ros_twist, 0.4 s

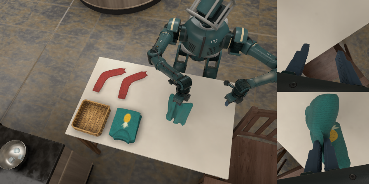R 560 -60 262, 8 0 -100, -94 33 -7, 7. L 434 241 164, 0 0 -100, -65 76 0, 50. Base. Camera 1095 -58 1407, -42 -20 -88, -28 96 -8

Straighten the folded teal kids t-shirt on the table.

right_twist: {linear: {x: 0.001, y: -0.047, z: 0.001}, angular: {x: 0.03, y: 0.02, z: -0.41}}
right_gripper: {position: 0.005}
left_twist: {linear: {x: 0.000, y: 0.000, z: 0.000}, angular: {x: 0.00, y: 0.00, z: 0.00}}
left_gripper: {position: 0.050}
cmd_vel: {linear: {x: 0.000, y: 0.000}, angular: {z: 0.000}}
